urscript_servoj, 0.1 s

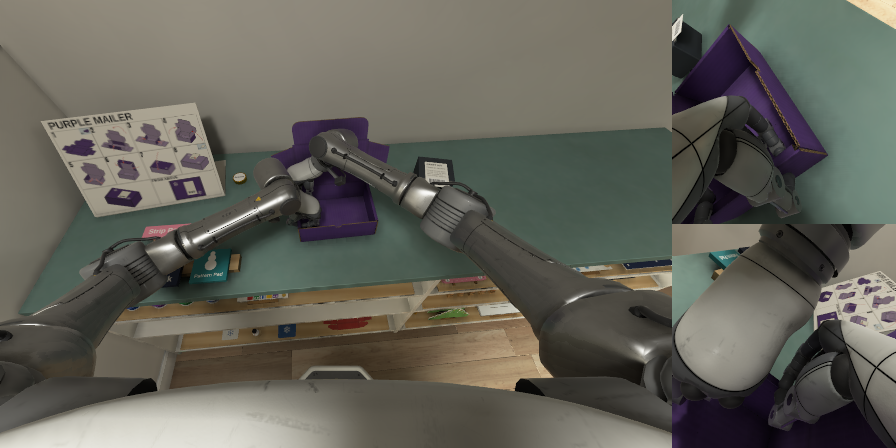R joints 56 10 -51 64 79 -60 -54, 663 117 74, 8 11 -99, -13 99 10, 0, tips 18 43 122, 21 55 117, 7 47 74, -11 44 65. L joints 36 31 -52 100 49 -74 -25, 585 109 32, 10 31 -95, -15 94 29, 3, tips 17 -34 121, 21 -56 120, 7 -49 67, -11 -46 60. Torso joints 866. Base. Head 0 55. Camera 122 0 704, 57 0 -82, 0 -100 0
servoj([0.9748, 0.1773, -0.8902, 1.1207, 1.3719, -1.0415, -0.9340]) # right
rq_move(255) # right
set_thumb([0.018, 0.043, 0.122]) # right
set_index([0.021, 0.055, 0.117]) # right
set_middle([0.007, 0.047, 0.074]) # right
set_ring([-0.011, 0.044, 0.065]) # right
servoj([0.6310, 0.5475, -0.9041, 1.7507, 0.8468, -1.2925, -0.4353]) # left
rq_move(249) # left
set_thumb([0.017, -0.034, 0.121]) # left
set_index([0.021, -0.056, 0.120]) # left
set_middle([0.007, -0.049, 0.067]) # left
set_ring([-0.011, -0.046, 0.060]) # left
set_torso([0.866])
set_base([0.000, 0.000, 0.0000])
set_head([0.0005, 0.9629])

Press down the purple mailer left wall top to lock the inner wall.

servoj([0.9633, 0.1698, -0.9006, 1.0950, 1.3658, -1.0316, -0.9551]) # right
set_thumb([0.017, 0.037, 0.123]) # right
set_index([0.019, 0.064, 0.124]) # right
set_middle([0.007, 0.046, 0.077]) # right
set_ring([-0.011, 0.043, 0.070]) # right
servoj([0.6299, 0.5480, -0.9046, 1.7471, 0.8497, -1.2931, -0.4342]) # left
rq_move(248) # left
set_thumb([0.017, -0.033, 0.121]) # left
set_index([0.020, -0.057, 0.120]) # left
set_middle([0.007, -0.049, 0.068]) # left
set_ring([-0.011, -0.047, 0.061]) # left
set_torso([0.864])
set_base([0.000, 0.000, -0.0002])
